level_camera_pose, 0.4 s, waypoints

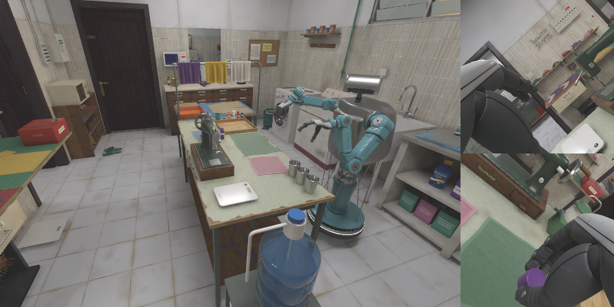R 407 514 1623, -9 100 -1, -98 -9 -15, 20, tips 15 27 124, 21 61 125, 4 64 125. L 450 475 1163, -63 77 -10, 76 64 12, 96, tips 15 12 123, 21 -106 124, 4 -106 125. Base. Camera 1576, 0 46 89, 100 -1 0
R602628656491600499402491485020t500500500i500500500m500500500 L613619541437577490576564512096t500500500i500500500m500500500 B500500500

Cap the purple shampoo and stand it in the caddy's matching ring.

R602628656491600499402491485006t501518495i499488496m500494498 L612619541t500500501 B558383522
